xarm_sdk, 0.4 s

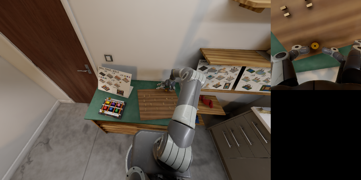R 735 -156 900, 1 5 -100, 20 98 5, 36, tips 0 -31 158, 30 122 159, 0 29 160, -30 122 159. Base. Camera 14 164 1792, 60 6 -79, 9 -100 0
arm.set_servo_cartesian([735.4, -156.4, 900.0, 176.9, 0.0, 168.6])
arm.set_gripper_position(202)
arm.move_thumb(0.0, -30.8, 157.5)
arm.move_index(30.3, 122.0, 159.4)
arm.move_middle(0.0, 28.7, 160.1)
arm.move_ring(-30.3, 122.5, 159.0)
base.move(0.0, 0.0, 0.0)

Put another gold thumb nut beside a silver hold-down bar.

arm.set_servo_cartesian([735.8, -157.7, 878.0, 176.9, 0.1, 168.2])
arm.move_thumb(0.0, -30.8, 158.3)
arm.move_index(30.3, 125.9, 155.5)
arm.move_middle(0.0, 28.0, 160.3)
arm.move_ring(-30.3, 125.0, 156.6)
